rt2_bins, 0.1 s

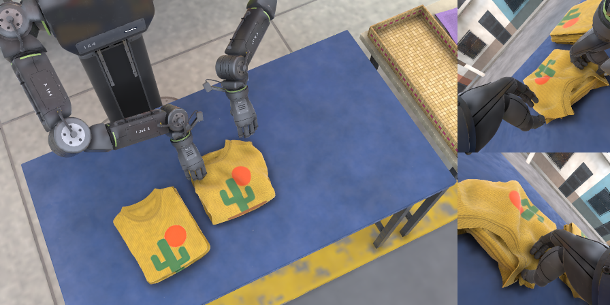R 433 86 800, -1 0 -100, 100 5 -1, 31, tips 13 17 104, 18 61 104, 3 59 104, -11 58 102, -23 59 92. L 407 243 882, 0 0 -100, -99 12 0, 25, tips 12 -21 104, 17 -58 105, 3 -58 105, -11 -59 102, -23 -60 92. Base. Camera 1100 -58 2268, -41 15 -90, 42 90 -4

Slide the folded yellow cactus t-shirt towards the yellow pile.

0 127 128 128 128 128 128 161 128 136 127 128 126 128 128 127 128 128 127 128 128 126 128 128 128 128 128 128 128 176 128 128 128 128 128 128 128 128 128 128 128 128 128 128 128 128 128 128
